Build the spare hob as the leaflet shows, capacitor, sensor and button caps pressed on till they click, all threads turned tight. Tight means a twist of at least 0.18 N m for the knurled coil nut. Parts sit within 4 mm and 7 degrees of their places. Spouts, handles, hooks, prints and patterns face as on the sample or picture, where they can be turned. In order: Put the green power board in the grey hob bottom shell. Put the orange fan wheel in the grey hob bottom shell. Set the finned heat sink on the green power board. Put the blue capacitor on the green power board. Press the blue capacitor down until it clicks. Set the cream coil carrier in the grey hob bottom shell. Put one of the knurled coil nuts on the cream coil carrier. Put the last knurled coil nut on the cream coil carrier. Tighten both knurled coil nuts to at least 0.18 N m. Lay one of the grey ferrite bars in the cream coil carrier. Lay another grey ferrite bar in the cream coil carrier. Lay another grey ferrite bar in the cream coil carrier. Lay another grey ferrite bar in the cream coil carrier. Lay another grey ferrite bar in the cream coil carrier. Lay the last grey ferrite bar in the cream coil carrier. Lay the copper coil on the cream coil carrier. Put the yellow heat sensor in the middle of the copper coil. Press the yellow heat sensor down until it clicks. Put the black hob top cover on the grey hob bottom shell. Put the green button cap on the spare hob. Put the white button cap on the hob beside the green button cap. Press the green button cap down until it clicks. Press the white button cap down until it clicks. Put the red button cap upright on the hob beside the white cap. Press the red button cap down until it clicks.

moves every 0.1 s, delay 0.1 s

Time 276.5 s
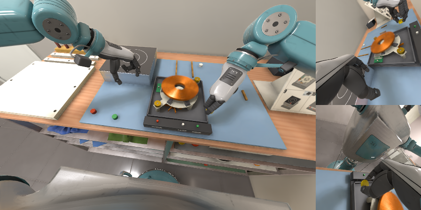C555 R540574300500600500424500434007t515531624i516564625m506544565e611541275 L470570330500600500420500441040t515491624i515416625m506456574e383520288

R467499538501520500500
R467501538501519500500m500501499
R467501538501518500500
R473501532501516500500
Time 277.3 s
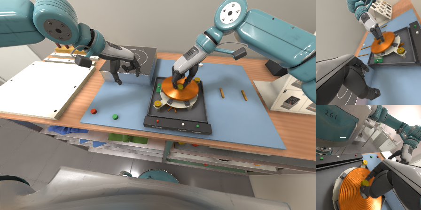C555 R520574324500600499404500471008t515531624i516564625m506545563e593539288 L470570330500600500419500441040t515491624i515416625m506456574e383521288

hold
hold
R501501500
R502501501
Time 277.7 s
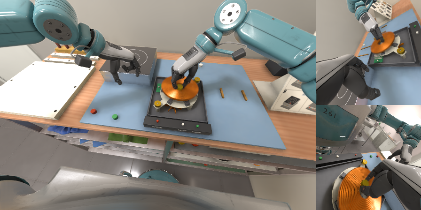C555 R520574324500600500404500472008t515531624i516564625m506545563e594539288 L470570331500600500419501441040t515491624i515416625m506456574e383521288

R502502501
R501502501
R500503500
R500503500
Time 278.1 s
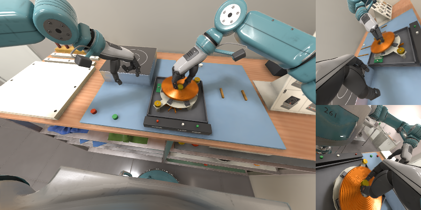C555 R520575325500600500404500472008t515531624i516564625m506545563e594540288 L470570331500600500419501441040t515491624i515416625m506456574e383521288

R500505500
R500506500
R500507500
hold
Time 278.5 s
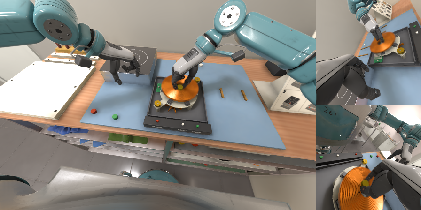C555 R520576325499600500404499472008t515531624i516563624m506545563e594540288 L470570331500600500420501441040t515491624i515416625m506456574e383521288

hold
R501504501e501497500
R501501501
R501499501
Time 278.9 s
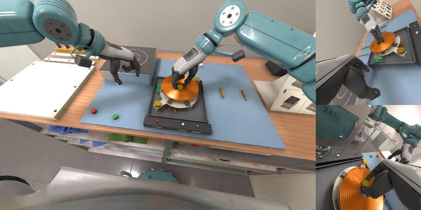C555 R520575325499600500404499472008t515530624i516563624m506545563e594539288 L470570330500600500419500441040t515491624i515416625m506456574e383520288

R501497500
hold
R500498500
hold
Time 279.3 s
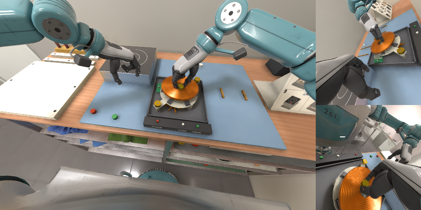C555 R520574324500600500404500472008t515531624i516563625m506545563e594538288 L470570330500600500419501441040t515491624i515416625m506456574e383520288

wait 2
R500501500
R500502500
R500503500
R500503500
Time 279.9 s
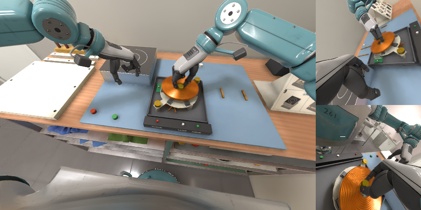C555 R520575325500600500404500472008t515531624i516563625m506545563e594538288 L470570330500600500419501441040t515491624i515416625m506456574e383520288

R500503500
R500505500
R500506500
R500506500
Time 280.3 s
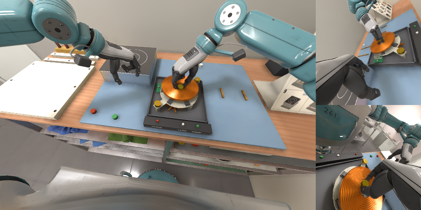C555 R520575325499600500404500472008t515530624i516563624m506545563e594539288 L470570330500600500419501441040t515491624i515416625m506456574e383520288

hold
Rt503518495i502486496
hold
hold
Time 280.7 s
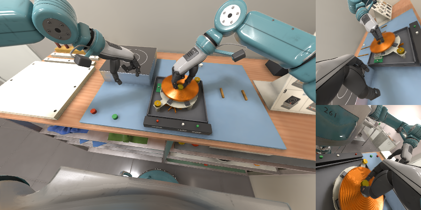C555 R520575325499600500404499472009t516530624i516563624m506545563e594539288 L470570330500600500419501441040t515491624i515416625m506456574e383520288

R501503500
R501501500
R500498500
R500496500
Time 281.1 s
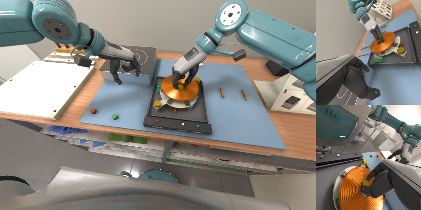C555 R520575324500600500404500472008t516531624i515564625m506545563e594539288 L470570330500600500419500441040t515491624i515416625m506456574e383520288

Ri502484495
hold
hold
R500501501
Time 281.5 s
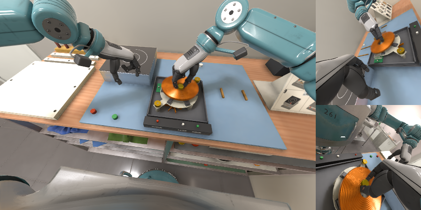C555 R520574324500600500404500472008t517532624i515564625m507545563e594538288 L470570330500600500419501441040t515491624i515416625m506456574e383520288

hold
R500502500
R500503500
R500503500
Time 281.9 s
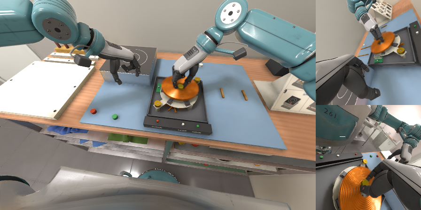C555 R520575325500600500404500472008t517532624i515564625m507545563e594538288 L470570330500600500419501441040t515491624i515416625m506456574e383520288

R500503500
R500505500
R501507500499500499500
Rt500516495
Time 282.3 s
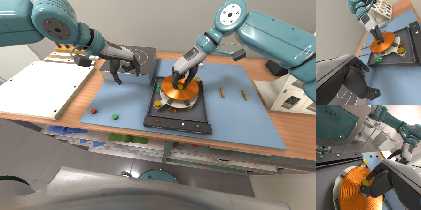C555 R520575325499600500404500472008t517531624i515564625m507545563e594539288 L470570330500600500419501441040t515491624i515416625m506456574e383520288

hold
hold
hold
R501502500 L507499503500503500500t500494500i500505500
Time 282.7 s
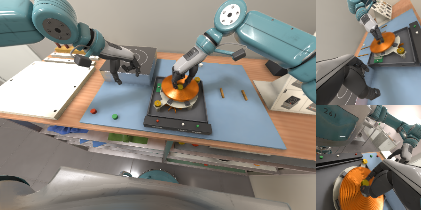C555 R520575325499600500404499472008t516531624i515564625m507545563e594539288 L470570330500600500419501441040t515491624i515416625m506456574e383520288

R501498500 L515498506500507500500
R501493501 L527496510499511500500i500505500
R501488500 L537494513500515500500t500496500i500505500
R506485497500502500500 L543495515500518500500t500497500i500505500
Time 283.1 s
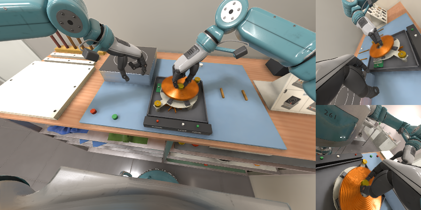C555 R520573325500600499404500472008t516531624i515564625m507545563e594538288 L478568333500600500413500451032t515486624i515421625m506456574e388520292

R514486493500506500500e516490490 L545497516500519500500t500497500e542499528
R525491487500510500500 L545499516500518500500t500501500i500501500e545502526
R533496482500513500500i503483494 L546500516501518500500t500496499i500505499m500500499e548507524
R535499482500514500500 L545503516501519500500t500499500i500501500m499500500e549512521
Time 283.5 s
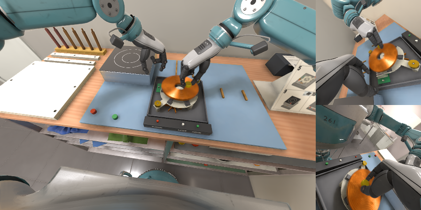C555 R528568321501600500402500482008t516531624i515564625m507545563e600535284 L497567340500600499403499476028t515483624i515425625m506456574e406519304

R532498483500514500500 L545504516501519499500t500496500i500504500m500500499e553513518
R524499487500510500500 L543507515500518499500t500499500i500498500m500500501
R516499492500506500500 L540508515500516500500t500499500
R507500497 L530508512501512500500
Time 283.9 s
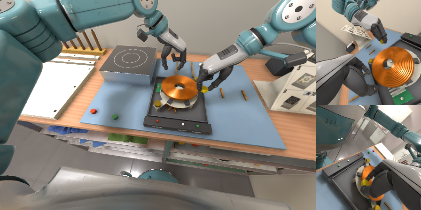C555 R540568314500600500400500499008t516531624i515564625m507545563e614535271 L516570346500600499400500503023t515480624i515427625m506457574e429525312

R502500499499501500500 L519506507501508500500
L508503504
hold
hold
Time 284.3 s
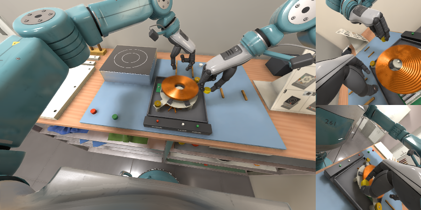C555 R541568314500600499400500501008t516531624i515564625m507545563e615535270 L523572349500600499401500513024t515480624i515425625m506457575e443529313

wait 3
L500499501
hold
L500500501500501500500
hold
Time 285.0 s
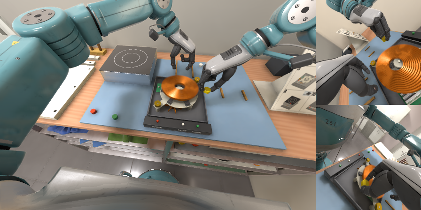C555 R541568314500600499400500501008t516531624i515564625m507545563e615535270 L523571349500600500401500513024t515480624i515425625m506457575e443529313

hold
L499505499
L499511499
L499515499
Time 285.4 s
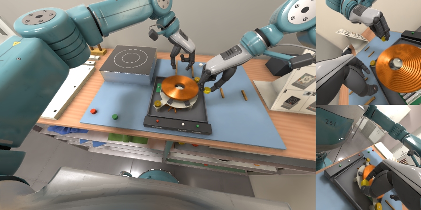C555 R541568314500600499400500501008t516531624i515564625m507545563e615535270 L523572349500600500401500514024t515480624i515425625m506457575e443530313

L500516499
L500514498
L500510498
L499505496e495500500
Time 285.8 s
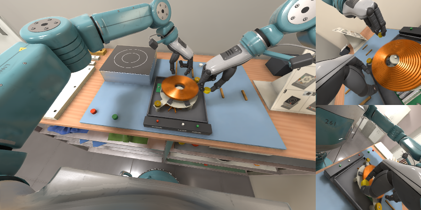C555 R541568314500600499400500501008t516531624i515564625m507545563e615535270 L523578349500600500401500514024t515480624i515425625m506457575e442533313

L499502494e494498500
L499500493e494497500
L500500493e493499499
L500500493e494497499
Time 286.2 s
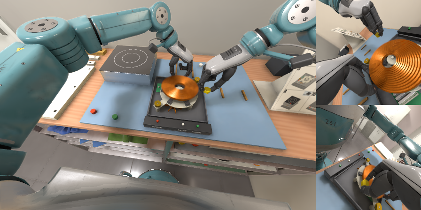C555 R541568314500600499400500501008t516531624i515564625m507545563e615535270 L522580346500600500401500514024t515480624i515425625m506457575e440533314

L499500493
L499499494
L500500495500500499500
hold
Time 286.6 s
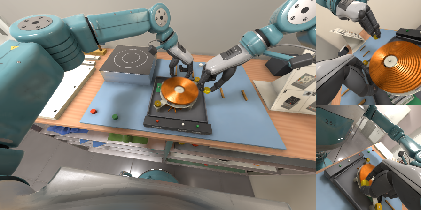C555 R541568314500600499400500501008t516531624i515564625m507545563e615535270 L522580344500600500401500514024t515480624i515425625m506457575e438532314

L500500499
hold
hold
R494501503501498500500 L500500503t501504500i500497500
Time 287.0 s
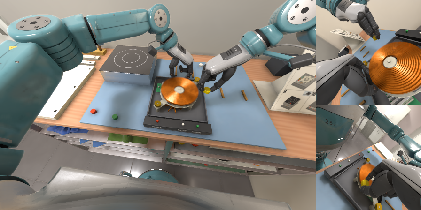C555 R541568314500600499400500501008t516531624i515564625m507545563e615535270 L522580343500600500401500514024t515480624i515425625m506457575e437532314

R487501507501495500500t500515495i503484495 L501500505t500505500i500496500
R475501513500491500500 L501500505
R466502517500488500500 L500500504
R463508518500485500500i502485495 L500498503
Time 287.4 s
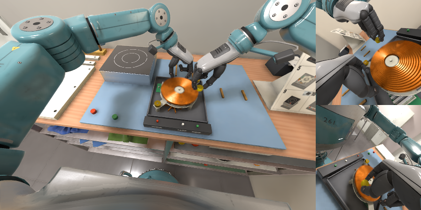C555 R533568318500600500400500491008t514531624i516564625m507545563e610536275 L522580345500600500401500514030t515485624i515422625m506457575e438532314

R465513517500486500500t502514496e462503528 L500495502
R475514513500489500500i501485495 L501489501
R485510508501493500500 L499485501500499500500t500503500i500497500
R494506503 L494487498500497500500t500506500i500494500
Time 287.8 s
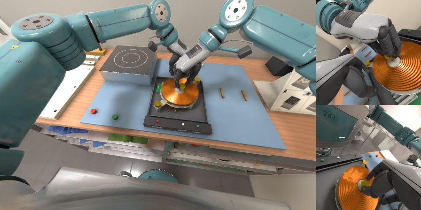C555 R521573324501600499404500473008t514531624i516564625m507545563e596537287 L523577346501600500401501514031t515485624i515422625m506457575e439531313

L487490496500494500500
L475490493500489501500
L465488491500485501500
L459489488500483500500e448481487
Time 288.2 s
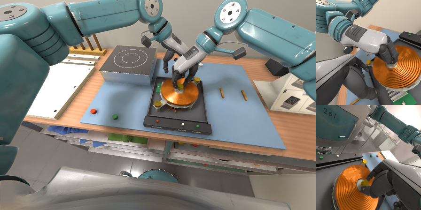C555 R520574325500600500404500472008t515531624i515564625m507545563e593538288 L515572344500600500400500502039t515491624i515416625m506457575e431528313

L457491487500482500500e449481483
L456494486499481500500e451486480
L455498486499481500500e453489477
L455500486499482500500e457492475
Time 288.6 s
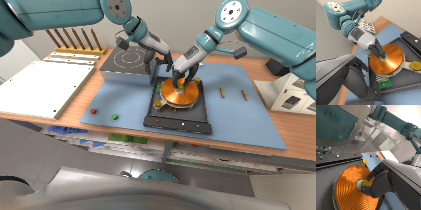C555 R520574324500600500404500472008t515531624i515564625m507545563e594538288 L496568338500600500403500475040t515491624i515416625m506457575e409520306

L455501487499482500500e459496473
L457502487500482500500e462499472
L459504488500483501500e467502473
L469503491499487501500
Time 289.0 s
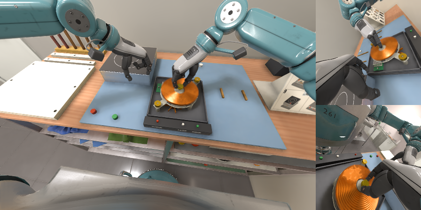C555 R520574325500600500404500472008t515531624i515564625m507545563e594538288 L478569333501600501413501450040t515491624i515416625m506457575e391518295

L480502494499492500500
L491501497
L497500499500499501500
L500500500
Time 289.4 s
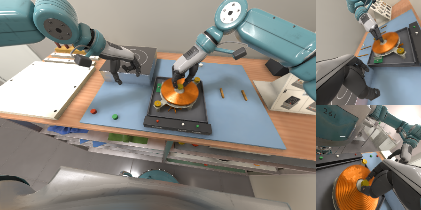C555 R520574325500600500404500472008t515531624i515564625m507545563e594538288 L470570330500600500419500441040t515491624i515416625m506457575e383520288

hold
hold
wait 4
R500502500
R500503500500499501500
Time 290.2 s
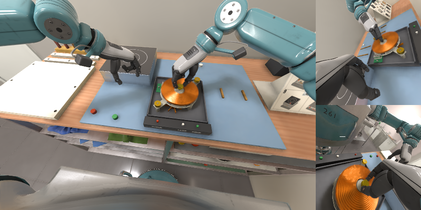C555 R520574325500600500404500472008t515531624i515564625m507545563e594538288 L470570330500600500419500441040t515491624i515416625m506457575e384520288

R501503500
R501503500
R500503500
R500503500
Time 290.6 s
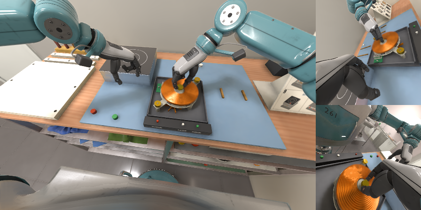C555 R520575325500600500404500471008t515531624i515564625m507545563e594539288 L470570330500600500419500441040t515491624i515416625m506457575e384520288

R500503500
R500504500
hold
R500501500
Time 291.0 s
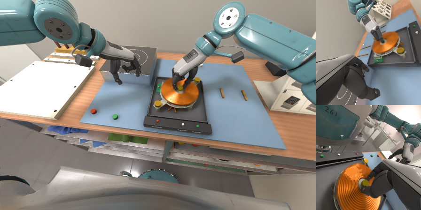C555 R520577325500600500404500471008t515531624i515564625m507545563e594540288 L470570330500600500419500441040t515491624i515416625m506457575e384520288

hold
hold
R500500500t501507498i501493498
R500499500t501500500i500499500
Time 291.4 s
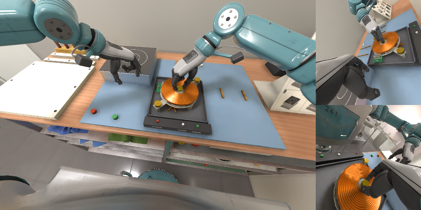C555 R520577325500600500404500471008t515531624i515564625m507545563e594540288 L470570330500600500419500441040t515491624i515416625m506457575e384520288

R500497500t500499500i500501500
R500494500t500498500i500501500
R500492500t500498500i500502500
R499491500t500498500i500502500
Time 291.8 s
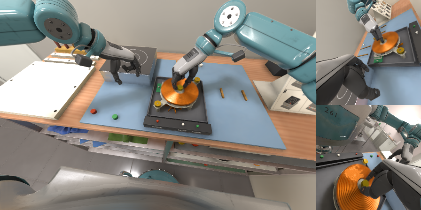C555 R520575324500600500404500471012t515529624i515566625m507545563e594539288 L470570330500600500419500441040t515491624i515416625m506457575e384520288

R491493498t500491500i500509500m500499504
R483496496t500488500i500510500m500498507
R480500496t500490500m500499509
R481503496e490497505
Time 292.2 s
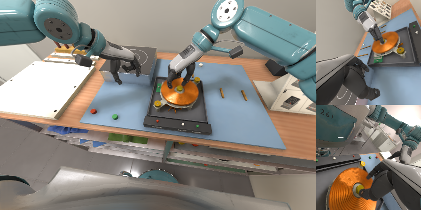C555 R515573324500600500404500471024t515520624i515575625m507543568e592538289 L470570330500600500419500441040t515491624i515416625m506457575e384520288

R488505498m500501505
R496506499
R501507500
R502509500
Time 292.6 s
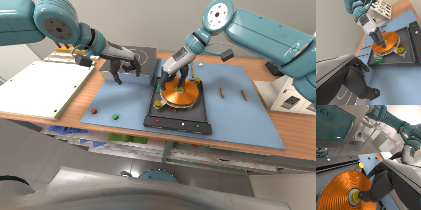C555 R511574323500600500404500471029t515516624i515577625m507544574e589538291 L470570330500600500419500441040t515491624i515416625m506457575e384520288

R502512500t501500500
R502514500
R502514500
hold
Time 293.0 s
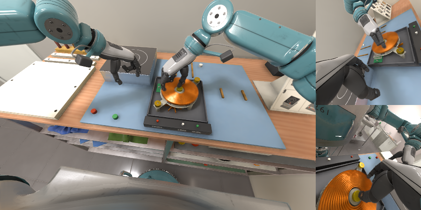C555 R511575323500600501404501471028t514517624i515577625m507544574e589538291 L470570331500600500419500441040t515491624i515416625m506457575e384520288

Rt502499501
hold
R502511500t502499502
R502503500 L496499506499497499500
R502495500t503495501i500504500 L491498512498494498500
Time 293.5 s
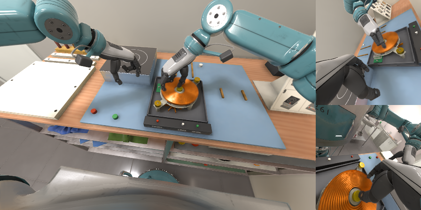C555 R512575323501600502404502471028t514517624i515577625m507544574e589538291 L470570331500600500419500441040t515491624i515416625m506457575e384520288

R501493502498503502500t503489501i500507500 L482497521497491498500
R499494505499507501500t501491500 L475495529497487497500
R497496509498511500500t499496499 L470496534496484496500
R496496513498515500500 L469498536496483495500e496503496
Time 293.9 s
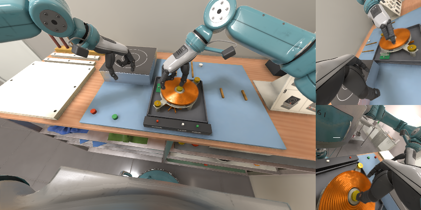C555 R512573323500600500403500476039t517509625i515583625m507544574e589537290 L463568338503600496427500431040t515491624i515416625m506457575e382521286

R496497515497517500500 L468499536496484495500e497502497
R495497516497518500500 L468499536497484495500e499501499
R495497516497519500500 L468501536497483495500e500503501
R495497516498519500500 L469502536497483495500
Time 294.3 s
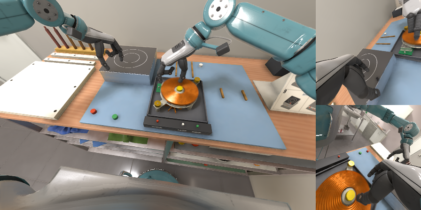C555 R510571329500600495400500499040t516509624i515584625m507544574e588535291 L450568354512599492446500416040t515491624i515416625m506457575e380523285

R496498515498519501500e498492501 L469504535498483495500
R496498516498518501500e498491500 L470506535499483495500
R496498516498518501500 L470508533499484495500
R495499515498518501500 L472509531499485495500
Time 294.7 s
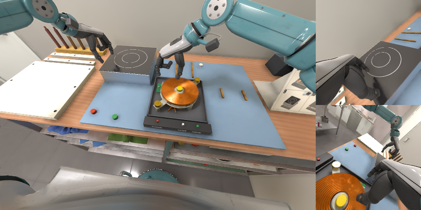C555 R508570336498600492404500527040t516509624i515584625m507544574e587532291 L437569369522597493469500405040t515491624i515416625m506457575e382524287

R495499515498519501500 L479507524500489496500
R496499515498519501500 L487505515500493498500
R496499515498519502500 L494503506500496499500
R495500516498518502500
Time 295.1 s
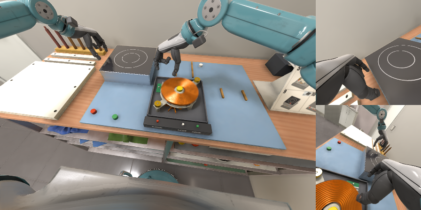C555 R506570342494599489415500552040t516509624i515584625m507544574e585530291 L429572379529596495485500401040t515491624i515416625m506457575e384527290

R495500516498518502500 L500500500
R496501515498518502500e494491501
R496501515498519502500
R496500515499519502500
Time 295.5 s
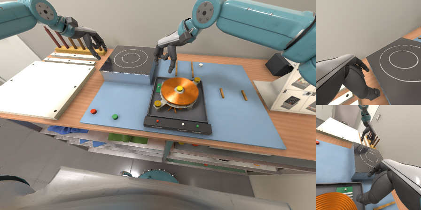C555 R504569349488599489432500573040t516509624i515584625m507544574e583527292 L428572380530595496486500401040t515491624i515416625m506457575e384527290

R496501515499519502500
R496501515499518502500
R495502515499518503500
R496502515499519503500
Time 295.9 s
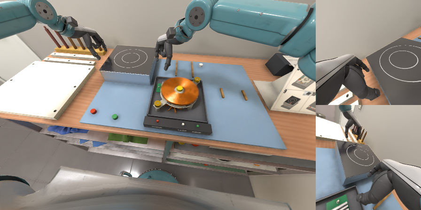C555 R502570355482598490454500589040t516509624i515584625m507544574e579524293 L428572379530595496486500401040t515491624i515416625m506457575e384527290

R496502515499519503500
R496502515500519502500e485493502
R495503514500518502500e484494502
R495503514500518503500e484496502
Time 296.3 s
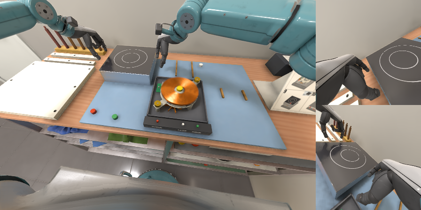C555 R500571362476597495480500598040t516509624i515584625m507544574e573522294 L428572379530595496486500401040t515491624i515416625m506457575e384527290

R496503514500518503500
R496503513500517502500
R496502510500513502500
R498502506500509501500
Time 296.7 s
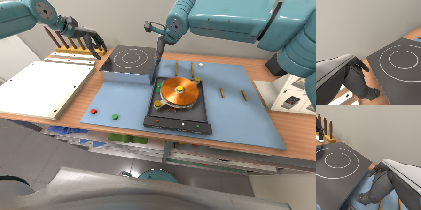C555 R498572368472596502506500600040t516509624i515584625m507544574e566522295 L428572379530595496486500401040t515491624i515416625m506457575e384527290

R500501503
hold
hold
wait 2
R497507501 L500507500
